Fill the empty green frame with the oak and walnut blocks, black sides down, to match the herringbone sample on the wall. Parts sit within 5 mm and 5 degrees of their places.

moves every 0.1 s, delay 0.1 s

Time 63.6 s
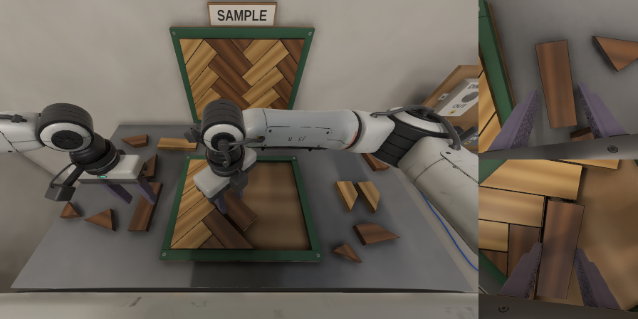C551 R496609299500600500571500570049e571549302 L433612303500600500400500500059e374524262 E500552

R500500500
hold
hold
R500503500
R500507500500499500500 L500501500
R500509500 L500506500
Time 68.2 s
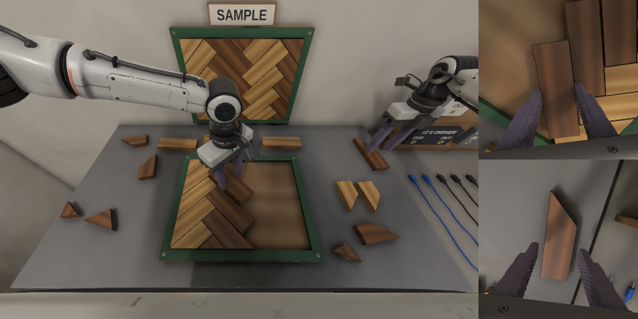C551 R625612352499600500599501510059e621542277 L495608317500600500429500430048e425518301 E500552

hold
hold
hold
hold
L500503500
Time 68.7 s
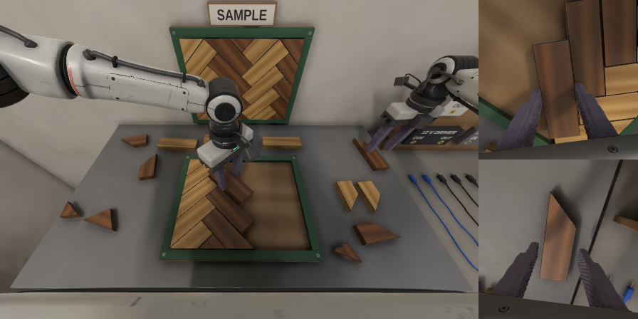C551 R625612352500600500599500510059e620542277 L495608317500600500429500430048e425518301 E500552

R500501500 L500506499
R500506500 L500509499
R500511499 L500510500500500501500
R499513499 L499510501498500502500
R500513500 L499509501496500504500
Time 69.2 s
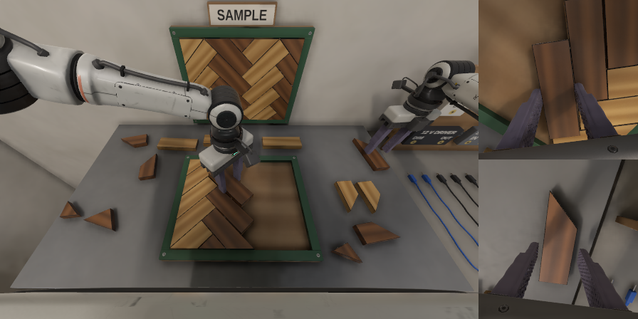C551 R625615352500600500599500510059e620543277 L495613317499600500429499430048e426520301 E500552

R500511500 L499506500496500505500
R500507500500500500460 L500504500496500504510
R500503500500500500460 L500502500498500502506
R500501500500500500460
L499500500500500500500
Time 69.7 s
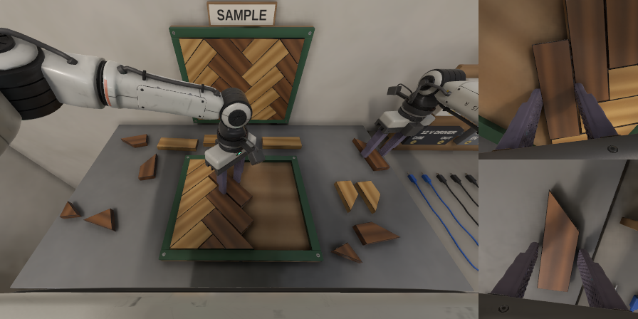C551 R625619352500600500599500510049e620545277 L495615317493600494429490430058e431523303 E500552

R500500500500500500490
R500500500500500500490
R500498500500500500490
R500487500 L499500498
R499474500 L497498497
R491467498 L496486498503500497500
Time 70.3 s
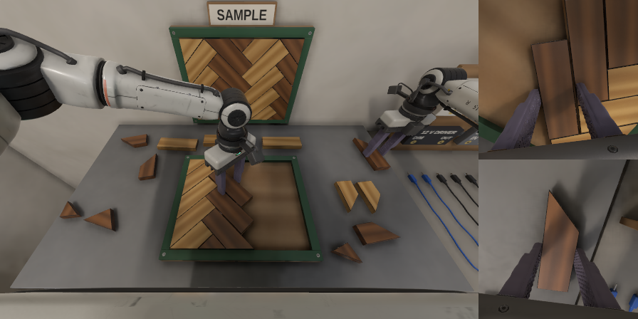C551 R625617352500600500599500510049e620544277 L495615317493600493429490430054e431523302 E500552

R481468496500499500500 L492476499505500495490e479481493
R466478494500495500500 L476480497504499495500
R454491493500491500500 L458489494503498497500
R445498492499490500500 L445496492
R441500491499490501500 L439500490500498500500e444496471
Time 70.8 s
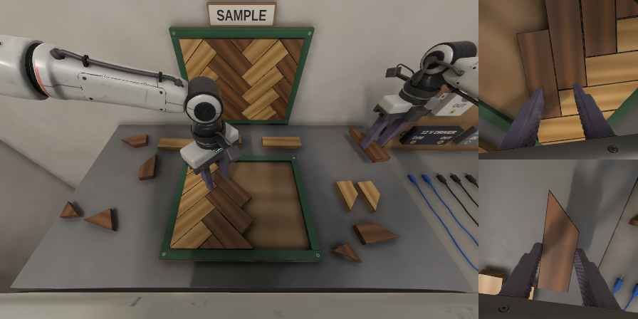C551 R611604350501600501598499517049e622540275 L484607315499600500430500429044e415517297 E500552

R440500490500491501500 L437501489499498500500e447498466
R441500490500491500500 L437501489499498500500
R440501491499491500500 L436501489499498501500
R440501491499491501500 L436501490500498501500
R441501491500491501500 L437501490500498501500e462510449
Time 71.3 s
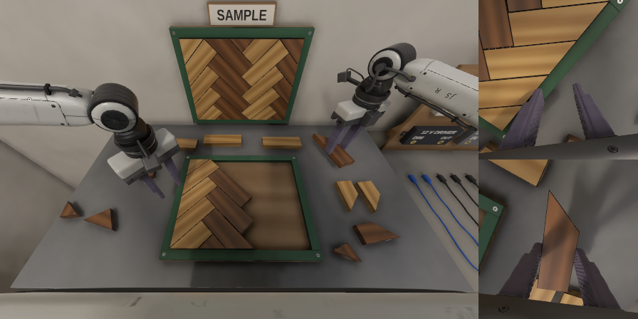C551 R578604345501600500594499535049e617542281 L449607309501600500433501426044e385518277 E500552

R441500490500491501500e477500519 L437500490500498501500e468511447
R441500490500491500500 L436500489499498501500
R441500491500491500500 L435501489499498501500
R441501491500491500500 L436502490500497501500
R441500491500490501500 L436502490500497502500
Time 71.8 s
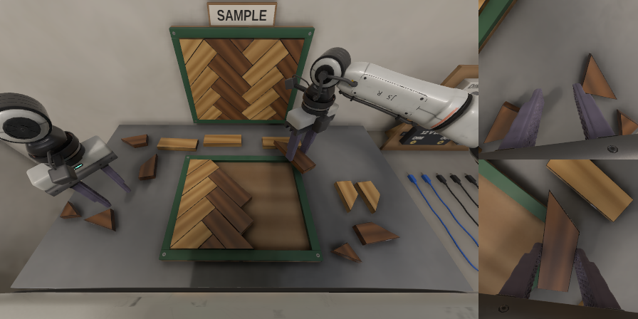C551 R545605339501600500586499550049e603543292 L415608303501600500435501424044e367527246 E500552

R441500491500488501500 L436505490499497502500
R441501491500488501500 L439508490
R441504491500490500500 L451509492500499501500
R444507492501493500500 L466507495
R456508493501496501500 L482504498
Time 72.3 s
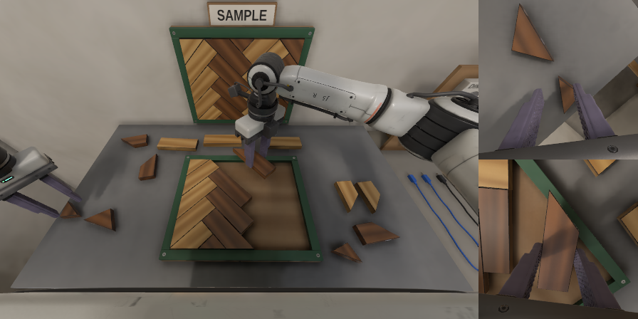C551 R512606334501600499574500567049e579544301 L383611298501600500439500421044e364536225 E500552

R470506495500497501500
R485503498
L500500500
R500500500
hold
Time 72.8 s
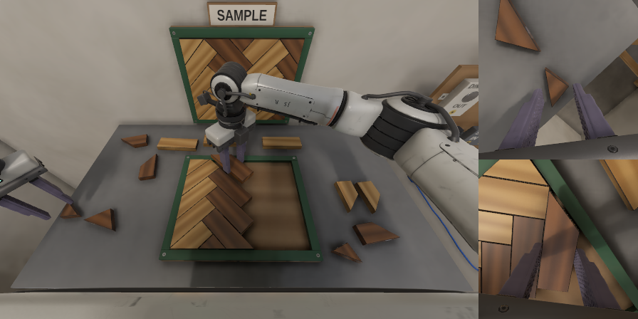C551 R498609332500600500571500570049e567545303 L378612297500600500439500421044e364536224 E500552

R500501500
R500503501
R500506501 L500501500
R500508500 L500505500e501503500
R499510500 L499510500e500503501
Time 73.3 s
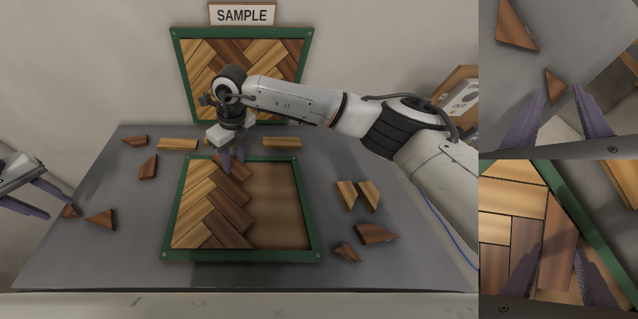C551 R498611332500600500571500570049e567546303 L378613297500600500439500421044e364537224 E500552

R498510501498500502500 L499513500
R498509502496500504500 L500513499
R499506502496501505500 L500510500
R499504501497500504510 L500506500500500500460
R499502500498500502506 L500503500500500500460
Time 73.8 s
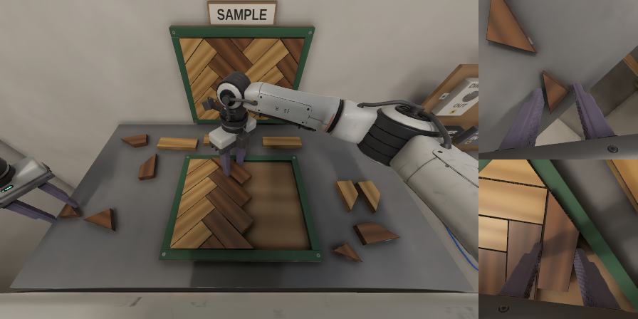C551 R497615333496600495571506570049e567549302 L378618297500600500439500421044e364536224 E500552

L500501500500500500460
hold
R500500500 L500500500500500500460
L500500500500500500490
L500498500500500500490
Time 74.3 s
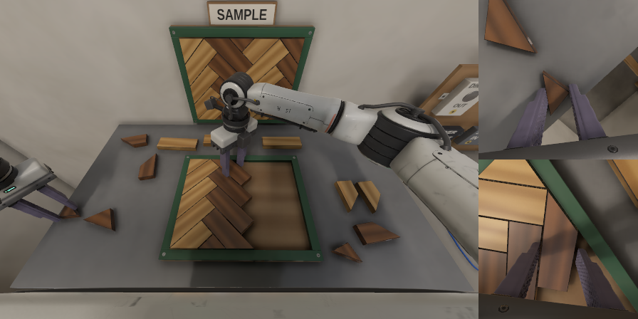C551 R497615333494600494571509570055e568549302 L378619297500600500439500421033e364536225 E500552

R498500499 L500487500500500500490
R497498497 L502474501
R500488498502500498500 L510468503
R506479499504500496500 L520469506500499500500
R521481498504504496500 L535480511499495500500
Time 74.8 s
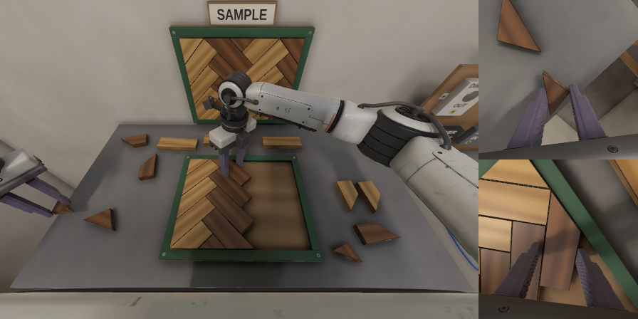C551 R497612332496600496571506570055e568546303 L381608298500600501439500421033e364536225 E500552

R536488495503508496500 L548492516499491500500
R549495492502511498500 L555498519500490500500
R555499490500512499500 L558500519500491499500
R557501489499513500500 L559500519500492499500e513481550
R558501489499513500500 L559501520501491499500e518480551
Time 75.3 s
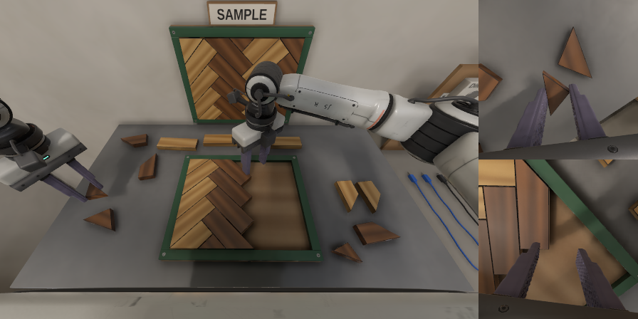C551 R517607329500600501581500558055e586545299 L405604306499600499451499413033e366529243 E500552

R558501488499512500500 L559501520501491499500e523483551
R558501488499512499500 L559500519500491499500e528487551
R557501489499513499500 L559500519500491499500e533488549
R557502489499513500500 L559500520501491499500
R558502489499515500500 L559500520501491499500
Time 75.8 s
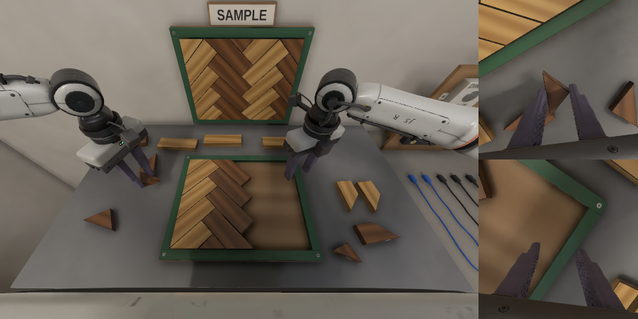C551 R549607323500600501593500537055e613545284 L438604317499600499466499406033e381520272 E500552

R558502489500517499500 L559500519501492499500
R556506489500514499500 L559501519501492500500e548497536
R553509490499509500500 L558501520500491500500e551497532
R542508492499506500500 L558501520500489499500e552501527
R529507494500504499500 L558501520501488499500e553504522
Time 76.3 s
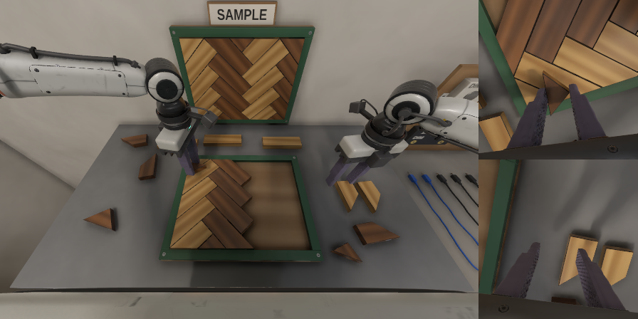C551 R580610317499600500599501512055e631542261 L470605327499600499482499402033e407518294 E500552

R515504497500502499500 L558504520501490499500e555507518
L555507519501493500500
L544508515501496500500
L530506511501498499500
L514503507501499499500
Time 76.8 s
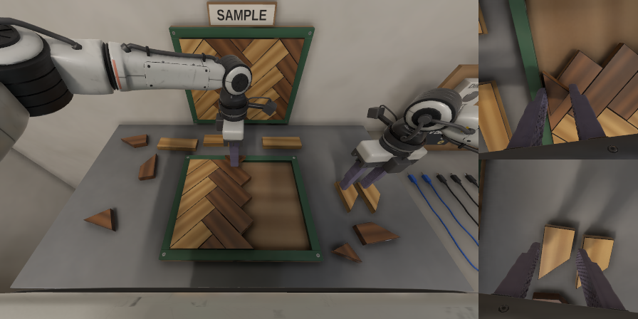C551 R588612315500600500600500508055e634541256 L501608337499600499498499400033e437523303 E500552

L503501503
hold
hold
hold
hold
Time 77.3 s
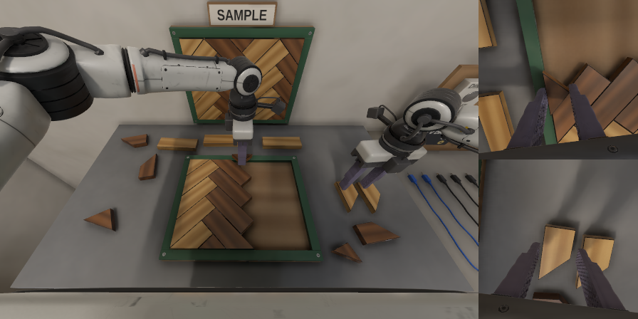C551 R588612315500600500600500508055e634541256 L504608339500600499499499400033e440524303 E500552

R500500500500500500503 L499503500
R500501500 L498507500
R499506500 L499509500500501500500
R499511500500501500500 L499509500
R500513500 L499509501498500500500
R500512500 L498509502495500500500
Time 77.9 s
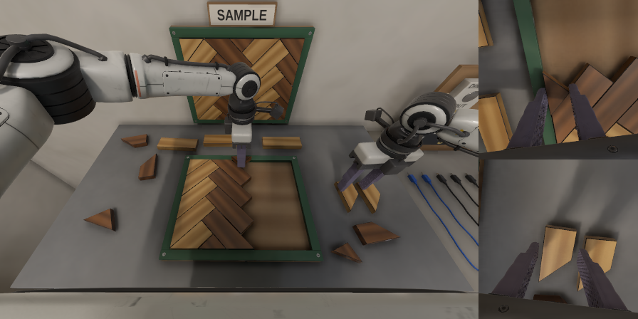C551 R588615315500600500600500508058e634542256 L504612338500600499498499400033e440526304 E500552

R500510500 L498507502494500500500
R500507500500500500460 L499505501494500500510
R500503500500500500460 L500502500497500500507
R500501500500500500460
hold
